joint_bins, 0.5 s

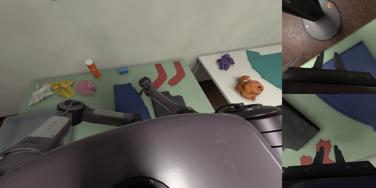R joints 14 11 -33 74 21 -71 53, 544 -197 116, 30 -28 -91, 67 74 0, 28. L joints 52 5 -117 101 -67 -43 143, 165 -12 111, 0 0 -100, 68 74 0, 28. Torso joints 944. Base. Head -15 62. Camera 116 -14 856, 45 -12 -88, -26 -97 0

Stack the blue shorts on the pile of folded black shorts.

128 128 128 128 128 128 128 65 128 128 128 129 128 128 128 66 128 127 162 108 128 128
